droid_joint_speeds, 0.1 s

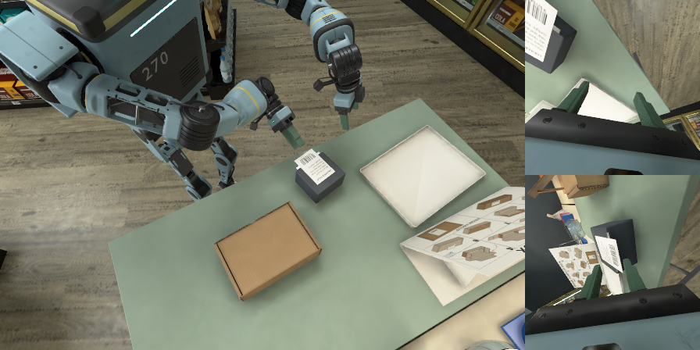R joints 78 -16 -117 74 -158 97 35, 461 90 888, 83 -25 -50, -47 16 -87, 39. L joints 72 36 -67 85 -124 84 51, 564 240 939, 26 4 -97, -13 99 1, 80. Torso joints 511. Base. Camera 714 -398 1703, -31 36 -88, 83 56 -7

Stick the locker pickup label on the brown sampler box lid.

[-0.03, 0.00, -0.04, -0.21, -0.02, -0.20, -0.04, 0.65, 0.00, -0.01, 0.00, -0.01, 0.00, 0.00, 0.00, 0.27, 0.000, 0.000, 0.000, 0.00]
